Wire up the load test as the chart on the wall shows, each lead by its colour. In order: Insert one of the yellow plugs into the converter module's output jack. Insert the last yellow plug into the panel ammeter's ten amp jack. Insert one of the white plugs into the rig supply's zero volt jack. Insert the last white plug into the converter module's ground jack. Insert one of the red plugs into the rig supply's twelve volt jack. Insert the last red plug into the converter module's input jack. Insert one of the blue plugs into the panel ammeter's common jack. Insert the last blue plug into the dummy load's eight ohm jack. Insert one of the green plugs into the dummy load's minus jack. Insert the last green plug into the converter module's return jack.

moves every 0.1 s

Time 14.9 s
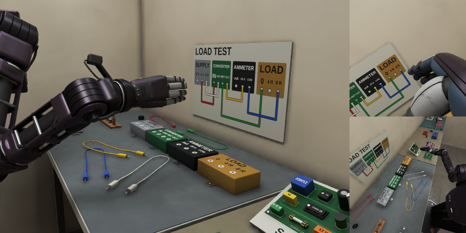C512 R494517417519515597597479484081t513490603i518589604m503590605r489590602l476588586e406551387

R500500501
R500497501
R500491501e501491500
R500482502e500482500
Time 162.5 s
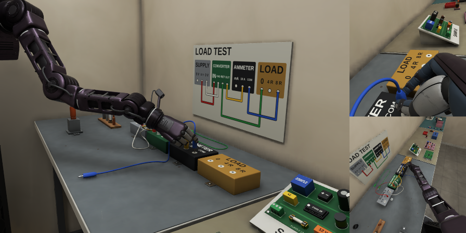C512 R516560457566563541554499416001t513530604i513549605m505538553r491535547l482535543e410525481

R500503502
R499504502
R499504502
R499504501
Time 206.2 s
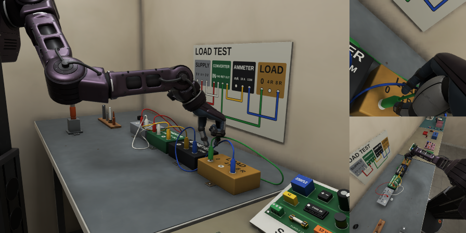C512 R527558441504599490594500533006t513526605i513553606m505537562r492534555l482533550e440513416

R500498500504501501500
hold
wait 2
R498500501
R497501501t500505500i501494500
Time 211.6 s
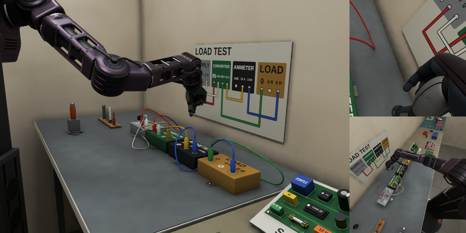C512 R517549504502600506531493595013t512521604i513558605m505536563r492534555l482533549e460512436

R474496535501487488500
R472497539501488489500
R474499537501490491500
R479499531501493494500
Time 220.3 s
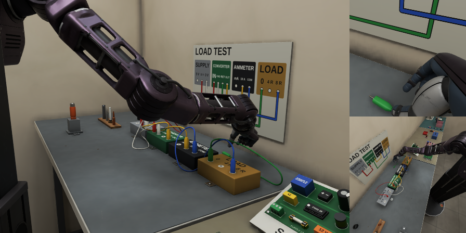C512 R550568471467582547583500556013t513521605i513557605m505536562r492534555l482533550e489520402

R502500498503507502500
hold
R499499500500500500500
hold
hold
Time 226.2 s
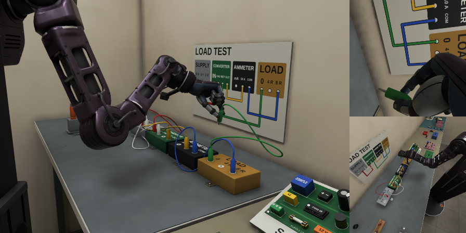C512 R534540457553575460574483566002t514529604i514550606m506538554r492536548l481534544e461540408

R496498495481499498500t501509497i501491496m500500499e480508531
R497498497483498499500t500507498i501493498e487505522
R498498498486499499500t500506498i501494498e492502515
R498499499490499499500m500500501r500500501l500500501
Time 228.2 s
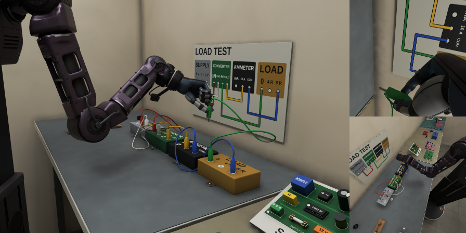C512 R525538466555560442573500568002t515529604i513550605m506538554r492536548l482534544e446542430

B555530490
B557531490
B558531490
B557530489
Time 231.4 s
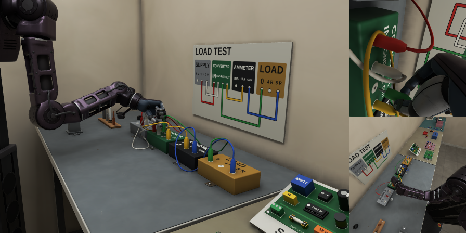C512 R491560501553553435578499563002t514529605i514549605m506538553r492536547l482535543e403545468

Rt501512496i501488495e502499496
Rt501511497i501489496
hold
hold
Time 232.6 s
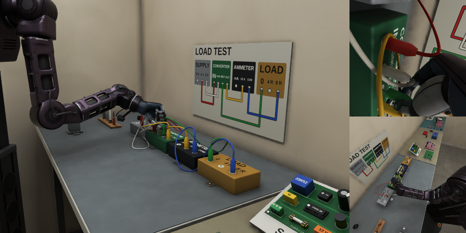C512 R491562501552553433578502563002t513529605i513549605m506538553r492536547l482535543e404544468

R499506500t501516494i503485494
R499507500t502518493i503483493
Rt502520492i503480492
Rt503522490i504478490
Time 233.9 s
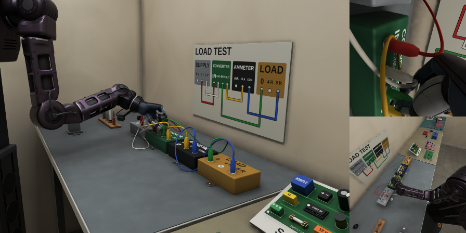C512 R491563501550558436578502563003t513528604i513551605m506536559r492534552l482534546e404544467

R500492499513500510500t500496500i500502500m500500502r500500502
R501493498515501511500t500499500l500500501
R501494498515501511500l500500501
R501494498515500511500m499500502r500500502l501499503
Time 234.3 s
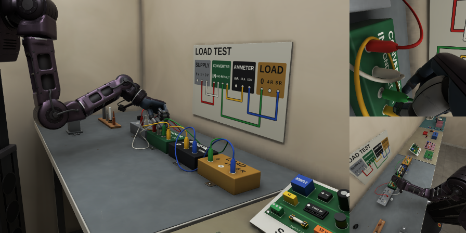C512 R491561501541574447578502563007t513525605i513553605m506536561r492534554l482534547e407544467

R501494498515500511500
R501495498515500511500m500500501l500500501
R501495499515500511500
R502495498515500511500e515497490
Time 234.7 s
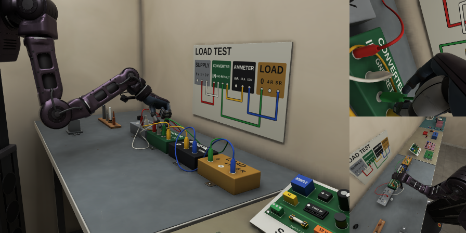C512 R491559500527590466578501563007t513526605i513553605m505536562r492534555l482533550e411543465

R502495498515500511500l501500501e528488463
R501496497515501511500e531483453
R501497496514501512500e525483461
R501497497513500510500e516487475
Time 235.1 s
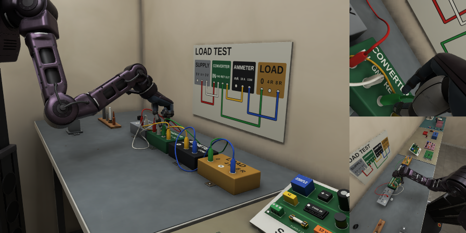C512 R492558500512598485578500562007t513526605i513553605m505536562r492534556l482533550e421538451

R501496499511500508500e512488481
Re507492488
hold
R499500501500500500500
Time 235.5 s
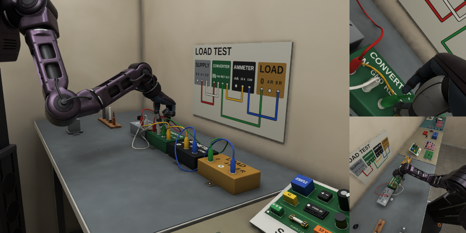C512 R492557500505600495578500562007t513526605i513553605m505536562r492534556l483533550e424535446

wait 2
R498500501
Rt500506500i500495500e503497495
R498500502
Rt500506500i500495500
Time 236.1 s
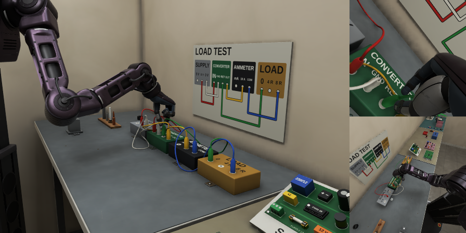C512 R492558500505600495578500562001t513529605i513550606m505536562r492534556l483533550e425534445

Rt500506500i501494500
Rt500506500i501495500
Rt500506499i501494499
Rt500508499i501493498
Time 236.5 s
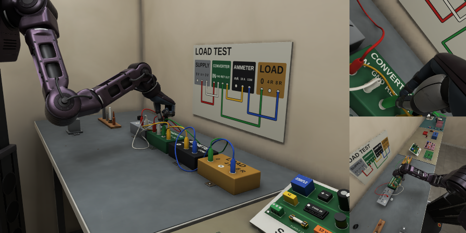C512 R492557500505600495578500562000t513534605i514547606m505536562r492534556l483533550e425534445

hold
Rt500510496i501490496r500500499l500500499
Rt501519493i503480492m500500497r500500497l500500498
R499501500t502526489i505473488
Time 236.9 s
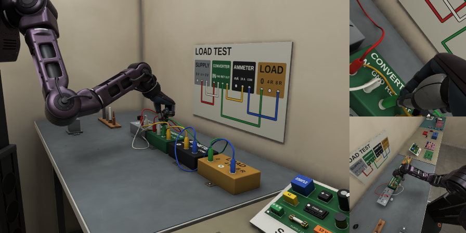C512 R492557500505600495578500562000t513535606i514547606m505536562r492534554l482533549e425534445

R498503501t502526489l500500498e501498496
R498507501m500500497r500500498l500500498e501496493
R498510501t502526489r500500498e501496492
R498513500m500500497r500500498l501500498e500497494
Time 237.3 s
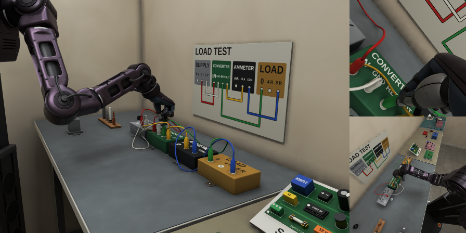C512 R492558500505600495578499563000t513535606i514547606m506537558r492534552l482533547e425533443

R499515500m500500497r500500498
R499515500r500500498l500500498
Rt501520493i503479492m500500498r500500498l500500498
Rt501517494i503483493m500501499
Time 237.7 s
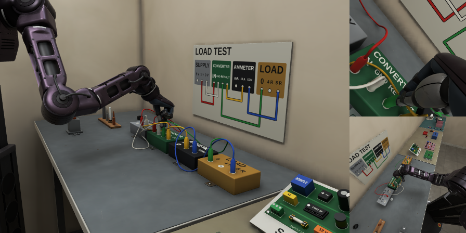C512 R491559500506600496578498562000t513535606i514547606m506537555r492534549l482533545e425533442

R500509500t500510497i501489496m500500501r500500501l500500501e501498496
R500505500t500496499i499503499m500500503r500500503l500500503e504495493
R501501500t501487499i499512500m500498505e506493491
R501498500t501485498i499513499m500499506r499500505l500499504e507493492
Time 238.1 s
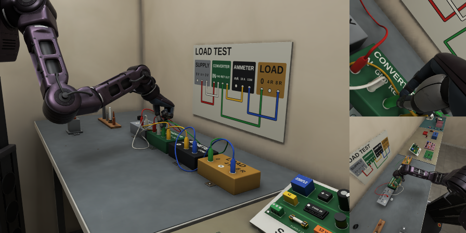C512 R491559500505600495578499563000t512532605i514547605m506536557r492534551l482533547e427531440

R500497500t501486498i499513499m500500504r499501503
Rt500494500i499505500m500501503r500500503
Rt500499500i500501500
Rt500501501
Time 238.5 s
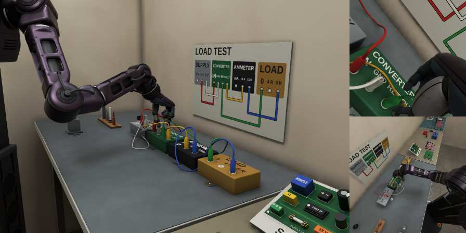C512 R492559500505600495578500562015t513520604i512559605m506536562r492534555l482532550e428530439

hold
hold
R498487500e510489490
R496474499e520477480
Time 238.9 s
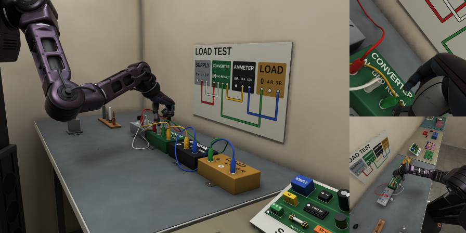C512 R492557500505600495578500562014t513521605i513558605m506536562r492534555l482532550e429529438

R491462496e525465471
R485459493e523458467
R476460489501500501500e513459467
R469464485t500493500i500506501e502461466
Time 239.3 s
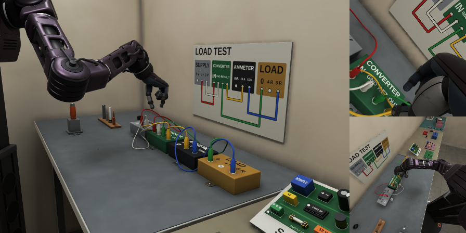C512 R485540496504600495578499562014t513521605i513558605m506536562r492534555l482532550e437514425

R464472481501500501500t500481500i500518501e487472469
R463480479t500479500i500520500
R473489485500500501500
R488496494500500501500
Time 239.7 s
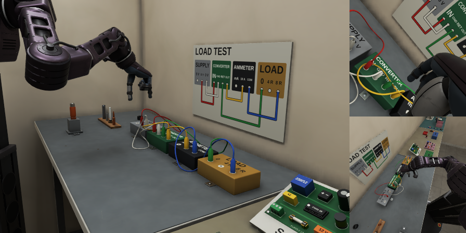C512 R473533489504600496578499562044t513500605i513578605m506537562r492534555l482532550e431506415

hold
hold
R499500501
hold
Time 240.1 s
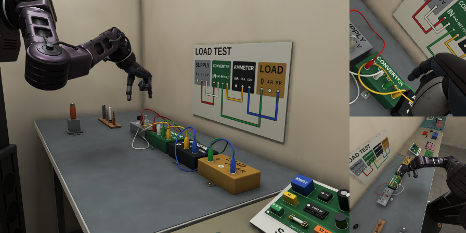C512 R473533489503600496578500562046t513499605i513579605m506537562r492534555l482532550e430505414

hold
hold
hold
hold
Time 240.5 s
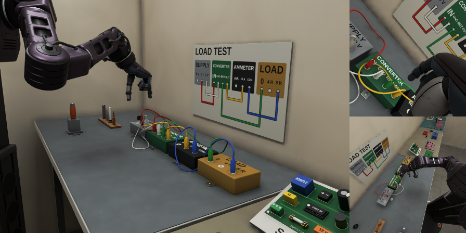C512 R473533489503600496578500562046t513499605i513579605m506537562r492534555l482532550e430505414

hold
hold
hold
hold
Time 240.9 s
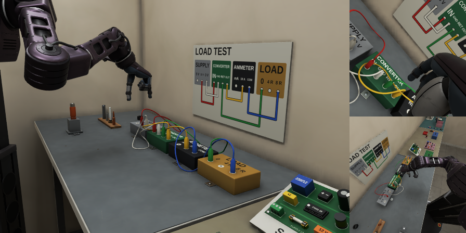C512 R473533489503600496578500562046t513499605i513579605m506537562r492534555l482532550e430505414

done
